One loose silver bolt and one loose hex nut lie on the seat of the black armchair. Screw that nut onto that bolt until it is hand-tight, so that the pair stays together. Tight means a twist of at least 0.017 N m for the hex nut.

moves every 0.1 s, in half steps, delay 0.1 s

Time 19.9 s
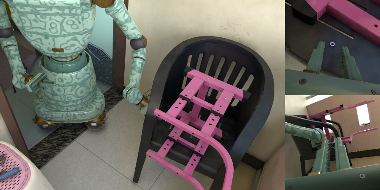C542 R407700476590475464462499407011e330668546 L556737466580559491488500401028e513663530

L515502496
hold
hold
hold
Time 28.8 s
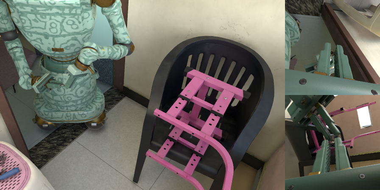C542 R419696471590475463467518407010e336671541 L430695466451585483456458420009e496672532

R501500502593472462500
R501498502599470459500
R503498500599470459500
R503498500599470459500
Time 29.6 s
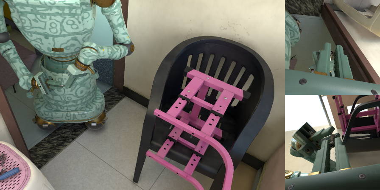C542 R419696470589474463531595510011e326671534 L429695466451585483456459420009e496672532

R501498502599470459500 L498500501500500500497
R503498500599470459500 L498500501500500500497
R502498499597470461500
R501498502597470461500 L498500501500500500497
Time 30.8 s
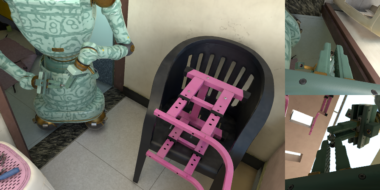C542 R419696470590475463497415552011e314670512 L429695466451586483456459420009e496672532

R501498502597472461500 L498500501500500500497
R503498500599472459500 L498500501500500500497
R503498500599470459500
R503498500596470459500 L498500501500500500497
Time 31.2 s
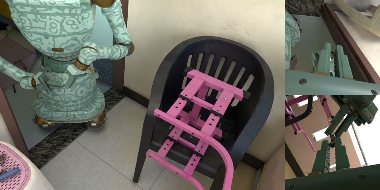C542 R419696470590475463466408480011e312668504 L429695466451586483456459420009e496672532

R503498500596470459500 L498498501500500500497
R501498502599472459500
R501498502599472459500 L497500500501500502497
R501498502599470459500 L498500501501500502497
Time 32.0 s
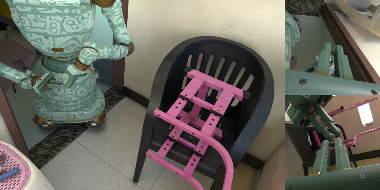C542 R419696470590475463469525408011e313665488 L429695466451586483456459420009e496672532

R498500501
R497500503502500499500 L500498500500500500497
R495502504 L500498500500500500497
R495502504500500500500 L502498499500500500497
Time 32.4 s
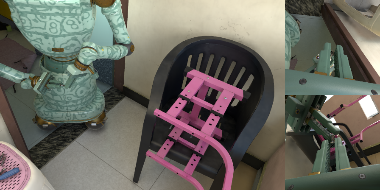C542 R419696471589474463472532409011e313665488 L429695467451586483456459420009e495672532

L502498499500500500497
R497500503 L502498499500500500497
L502498499500500500497
L504498499500500500497
L504498499498498501497
L503498497497498500497
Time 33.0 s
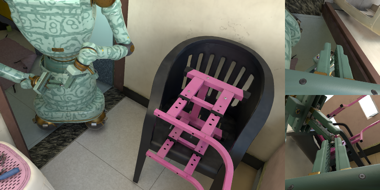C542 R419696471589475463472532410011e313665488 L429696467451585484456459420009e496672532

L502498499499500498497
hold
L504498499500500500497
L504498499500500500497
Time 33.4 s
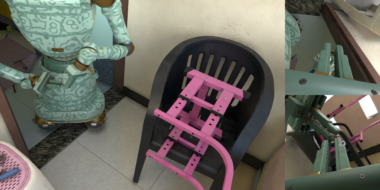C542 R419696471589475463472532410011e313665488 L429696467451585483456459420009e496672531

L503498497499498498497
L503498497499498498497
L502498499500500500497
L503498500500500500497
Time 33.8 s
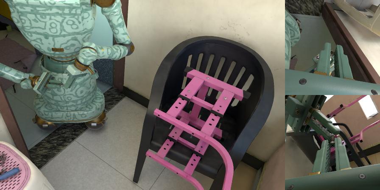C542 R419696471589475463472532410011e313665488 L429696467451585483456459420009e496672531

L504498499499500498517
hold
L502498499
hold
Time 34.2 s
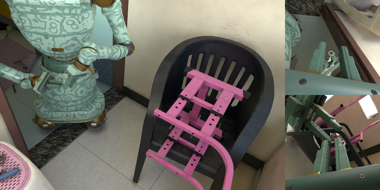C542 R418696471590475463472532409011e313665488 L429695466451586483456459420026e496672531

R500500500494502502500
R500500500471508512500 L500500500500500503500
R500498500443516522500 L498500501507502505500
R500498500420522533500 L500502503527498501500
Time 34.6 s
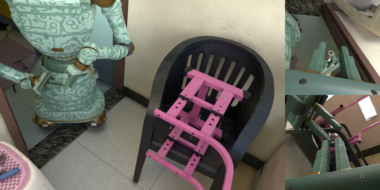C542 R418696471590474464467517407011e313665490 L429696466450585484456459420026e496672531

R500500500407528538500 L498504504550494497500
R500500500400530539500 L498506507567490496500
R500498503398528540500 L499504508578484497500
R501498502400528542500 L499502508585480499500
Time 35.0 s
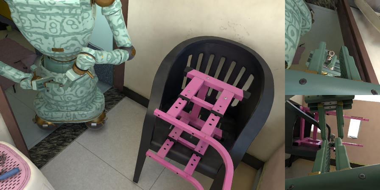C542 R418696471589474463455447428011e312667498 L429696467451586513461492408026e499669511

R500498500400530542500 L496500508587474501500e510476424
R500498500398530540500 L496500508585468502500e503484451
R498498501398528540500 L496498508582464502500e503488472
R501500502398528540500 L495498507578458500500
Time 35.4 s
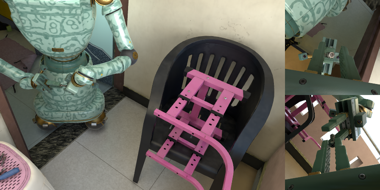C542 R418696471590475464471404495011e312669507 L428696469442564550480549415026e501665500

R501498502400530539500 L494496505577454498500
R500498500400530539500 L493496504573450494500
R500500500401530541500 L494496502571450488500
R500500500400530542500 L494498502568450485500
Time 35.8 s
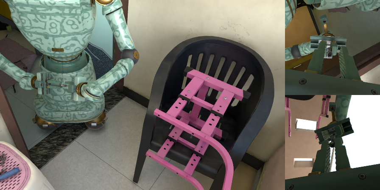C542 R418696471590474464505424565011e314670515 L427695469424536555506587451026e503665502

R498498501400530542500 L496498501566452479500e518502537
R500498500398530540500 L496498501566456473500
R500498500398530540500 L496498501567460471500
R500498500401530541500 L497500500567466468500
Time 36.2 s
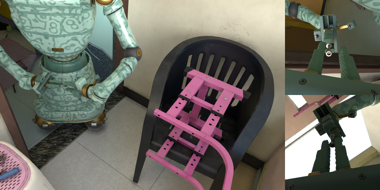C542 R418696471590475463536494593011e318671524 L426695469413525542529595505026e508664508

R501498502401530541500 L498500501568472469500
R501500502398528540500 L500500500570476468500
R500500500398528540500 L500500500571478470500
R500500500401530541500 L500498500571478470500
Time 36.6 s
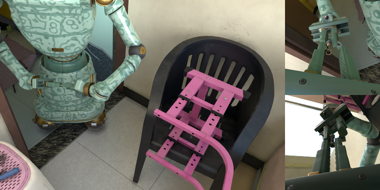C542 R418696471590475464543567561011e323671530 L425695468411526537543571556026e512660506

R500498500401530541500 L501498502571478470500
R500498500398530540500 L501498502571480470500
R500498500398530540500 L501500502574480470500
R498500501398530540500 L501500502572480468500
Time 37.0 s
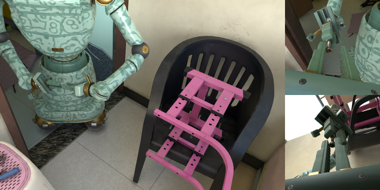C542 R418696471590475463523597489011e328671536 L426695468410525537542522588026e515657503

R498498501398530540500 L500500503572478468500
R500498500400530539500 L498500501571478470500
R500500500403528539500 L501498502569480471500
R500500500411526537500 L501498502564482473500
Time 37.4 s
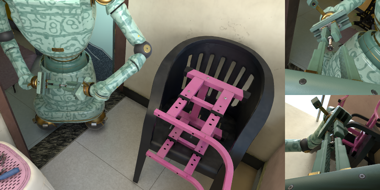C542 R418696471589474463488565425011e333671540 L425695469410525536526465590026e518653499

R500498500426522530500 L500500500552486478500
R501498502457512517500 L500500500531492487500
R500500500484504506500
hold
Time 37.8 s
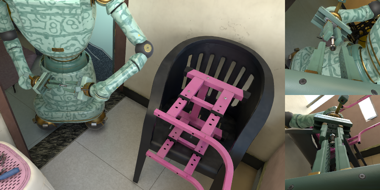C542 R418696471590475463469524408011e335671542 L425695468410525537513436576026e518651497

hold
L500498500491502502494
L499496498484504506500
L499494496475508511500
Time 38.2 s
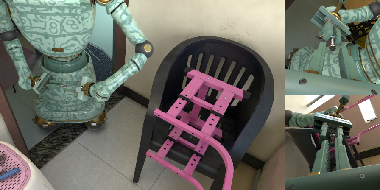C542 R418696471590474464469523408011e336671541 L426695468410526536514439578020e518652498

L498494494467510514500
L499494493470508514500
L500496497479506509500
L499498498490502503500
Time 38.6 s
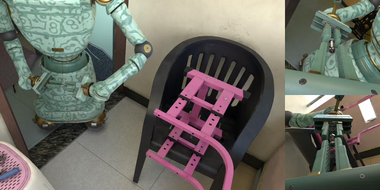C542 R418696471590474464469523408011e335671541 L425694467410525537524458587020e518653498

L498498501496500501492
L500498500
L500500500500500500495
hold
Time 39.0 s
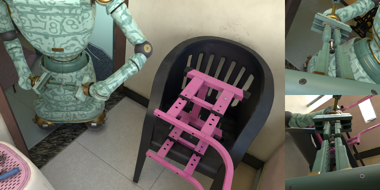C542 R418696471590474464469523408011e335671541 L425694467410525536525461589009e518653498

hold
R501498502
L500498500500500500497
L500498500500500500497
L500500500500500500497
R501498502504498499500 L498500501496500501497
R501498502528492490500 L498500501475508511497
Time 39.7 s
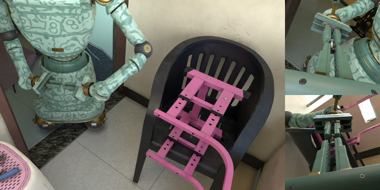C542 R418696471590475463469524408011e335671542 L425694467410525536525461589009e518653498

R501498502556484477500 L498498501448514522497
R500498500578476466500 L499498498426520533497
R500498500591472463500 L498500501414524538497
R500498500597470461500 L498500501409526537497
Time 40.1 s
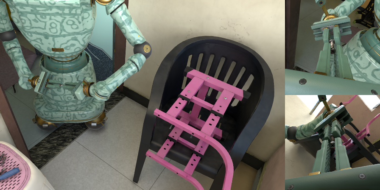C542 R418696471589474463488565425011e332671539 L425694467410525536539504592009e515656502

R501498502599470459500 L498498501407526538497
R501498502599472459500 L498498501408526540497e476528525
R501498502599470459500 L498500501408526540500
R500498500599470459500 L498500501410526539500
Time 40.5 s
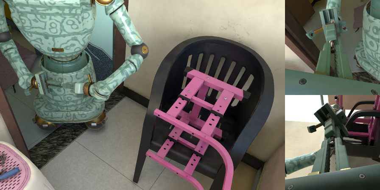C542 R418696471589475463523597489011e327671535 L426694467410525536543569558009e512661507

R500498500599470459500 L498500501410526539497
R500498500599472459500 L498500501410528539497
R500498500599470459500 L498500501407528538497
R500498500599470459500 L498500501407526538497e467522523
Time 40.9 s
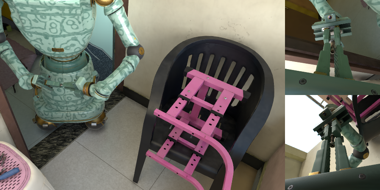C542 R418696471589475463544567560011e322671530 L426694468410525537524597492009e507665511

R500498500599470459500 L498500501408526540497
R500498500597470461500 L500500503410526539497
R499498498597470461500 L500500500409526537500
R499498498599470459500 L500500500409528537500e464520517
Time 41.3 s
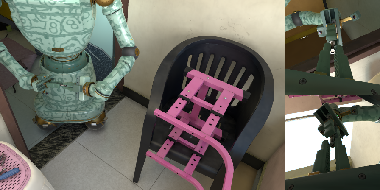C542 R418696471590475464537496593011e317671523 L426694468410525536492572431009e500669515

R500498500599470459500 L498502501409528537500
R500500500597470461500 L498502501409526537497
R500498500597470461500 L500500500409526537497
R500498500599472459500 L500500500407528538497e459514511
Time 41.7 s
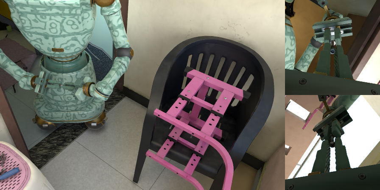C542 R418696471590475463507427568011e314670514 L425694468410525536465508407009e492673518

R500498500599472459500 L500500500409528537497
R500498500598470458500 L498500501409528537497
R500498500598470458500 L500500500409526537497e458510509
R500498500599470459500 L500500500409526537497
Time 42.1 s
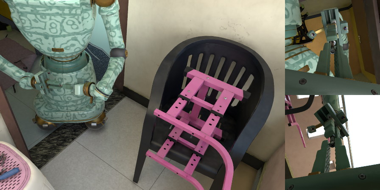C542 R418696470590475463473404500011e312669506 L425694468410525536456439434009e483676520

R500498500597472461500 L500500500409528537497
R500500500597472461500 L498500501409528537497e480502501
R500500500599470459500 L498500501409526537500e491502502
R500500503599470459500 L500500503409526537500
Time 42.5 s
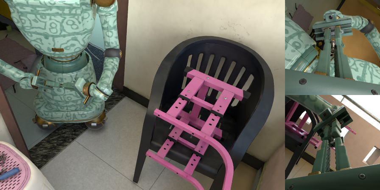C542 R418696470590475463456441433011e311667497 L425694468410525536472404496009e478677521

R501500502597472461500 L500500500409528537500
R501498502597472461500 L500498500407528536500
R501498502594470460500 L500498500410528536500e462502498
R500498503587472464500 L500498500419524534500
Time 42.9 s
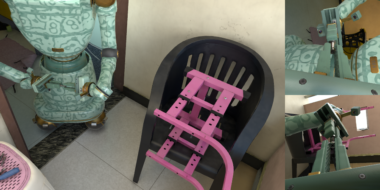C542 R419696470589475463466514407011e313665489 L425694468410525536502421561009e471677521

R500500500572478471500e509490464 L499500498434520527500
R500500503541486484500 L500500500460512515500
R501498502513496494509
R500498503502500499500
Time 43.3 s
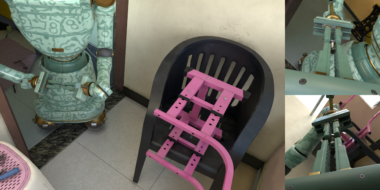C542 R419696470590475463483557419016e314664484 L425694468410525536521453586009e467677521

R500498500494500502500 L500498500506498498500
R500500500471508512500 L498498501529492488500
R500498500441516523500 L498500501557484478500
R500500503419524534500 L501500502580476467500
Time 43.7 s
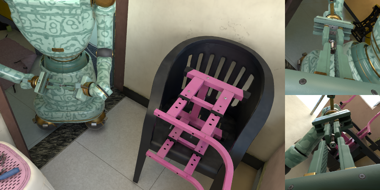C542 R419696470589474463477544413020e313665487 L425694468410525537515440579009e469677521

R500500500407528538500 L501500502594472460500
R500498500401528541500 L501498502600470458500
R500498500398528540500 L500500500600470458500
R500498500398530540500 L500500500599470459500e541492497
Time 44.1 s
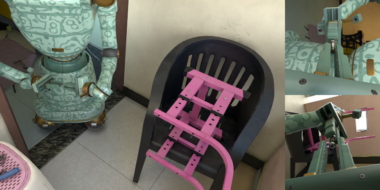C542 R419696470590475464457472414020e312666495 L425694468410525537482404521009e480676520

R500500500398530540500 L501500502599470459500
R498498501398530540500 L501498502600470458500
R500498500400530542500 L501498502600470458500e543490493
R501498502400530542500 L501498502599470459500
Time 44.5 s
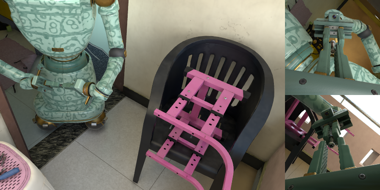C542 R418696470589474463462413469020e312668504 L425694468410525536458426448009e489674519

R501498502398528540500 L500498503600470458500
R501498502398528540500 L501498502600472458500
R500500500400530542500 L500500500600472458500e536484483
R498498501401530541500 L500500500600470458500e525488489
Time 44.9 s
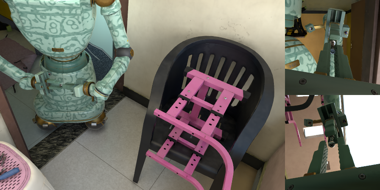C542 R419696470590475464492411544020e313670512 L425694468411526537461496408009e498671516

R500498503400530539500 L498498501600470458500
R501498502398530540500 L501498502600470458500
R501500502400530542500 L501498502599472459500
R500500500400530542500 L500498500600472458500
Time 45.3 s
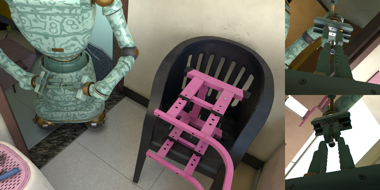C542 R419695470590474463527467590020e316671521 L425694468410526536490568428009e504667512

R501498502400528539500 L500498500600470458500e526480481
R501498502400528539500 L500500500600470458500
R501498502398530540500 L501498502600470458500
R500500500400532542500 L501498502600472458500
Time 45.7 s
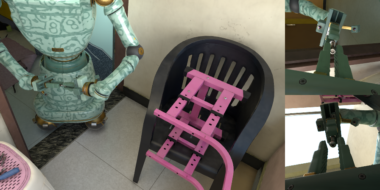C542 R419695471590474464544544578020e321671528 L425694468410525536525597495009e510662508

R500500500400530542500 L500500500600472458500
R500500500400530539500 L500500500600472458500
R501500502400530539500 L500500500600470458500
R501500502398530540500 L500498500599470456500
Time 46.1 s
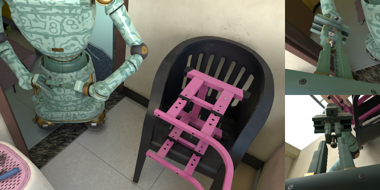C542 R419696471589474463533593515020e327671534 L425694467410525537544562565009e515657503

R500498500400530542500 L500498500599472456500
R500498500400530542500 L500500500600472458500
R501500502398530540500 L501500502602470457500
R500500500398528540500 L501500502599472456500
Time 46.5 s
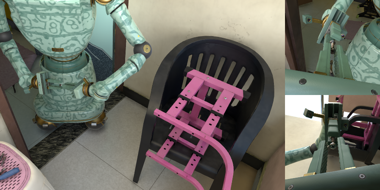C542 R419696471590475463499582443020e332671539 L425694467410525536534487593009e518652497

R500500500401528541500 L500500500598472458500
R500498500412526535500 L500500500589474463500
R500498500428522529500 L501498502572480468500
R500500500457512517500 L500498500541488481500
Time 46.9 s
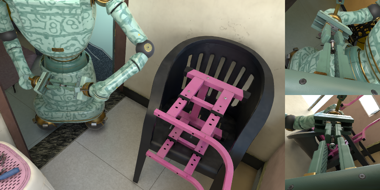C542 R419696471590474463469524408020e336671542 L425694467410525536505425566009e519648493

R500500500484504506500 L500498500515496493500
hold
hold
R500498500500500500497
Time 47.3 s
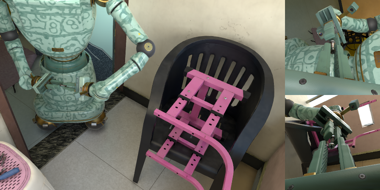C542 R419696471590474464465511407020e337671542 L425694467410525536499417556009e520647492

hold
R500500500500500500497
hold
R498500501500500500497
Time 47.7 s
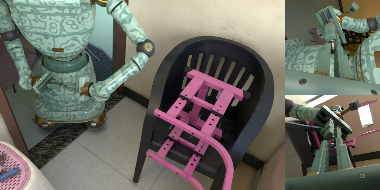C542 R419696470590474464465510407014e337671542 L425694467410526536499417556009e520647492

hold
R500500500500500500497
hold
L501500502500500500497
L501500502500500500497
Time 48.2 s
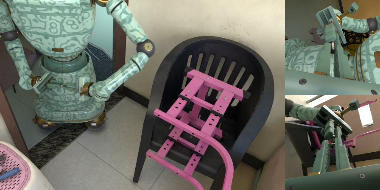C542 R419696471590474464465510407011e337671542 L425694467410526536499417556009e520647492

L500498503500500500497
L500498503500502500497
hold
hold
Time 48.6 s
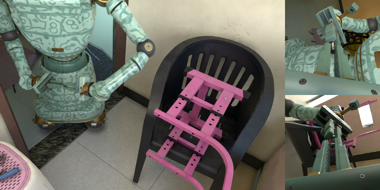C542 R419696471590474464465510407011e337671542 L425694467410526536499417556009e520647492

hold
R499498498529492488500 L498500501472508513500
R499498498560482476500 L498498501444518526500
R500498500582476468500 L500498503420524535497
R500500500594474463500 L500500503408526540497
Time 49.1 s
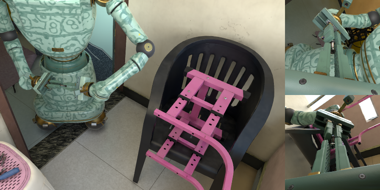C542 R419696470590474464476540412011e334671540 L425694467410525536513436576009e519650495

R500500500600472461500 L498500501402528542500
R500500500602470460500 L498498501401528541500
R500498500602470460500 L498498501401528541497
R500498500602470460500 L498498501402530542497
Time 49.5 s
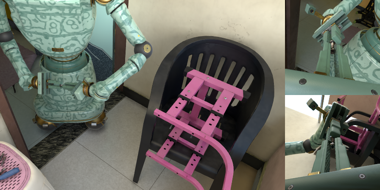C542 R419696470590475464510592461011e329671536 L425694467410525536539508592009e516655501

R500500500602470460500 L498500501402530542497
R500500500600470458500 L498500501401528541500
R501500502602470460500e472500469 L501500502401528541500
R500500500600470461500 L501500502401528541500
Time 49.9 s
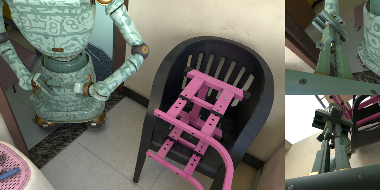C542 R419696470589474464539585536011e324672531 L425694467410526536542575551009e513660505

R500500500600470461500 L498500501402528542500
R498498501602470460500 L498500501401530541500
R500498500602470460500 L498500501401530541500
R500498500600470458500 L500500500401528541497e468524524
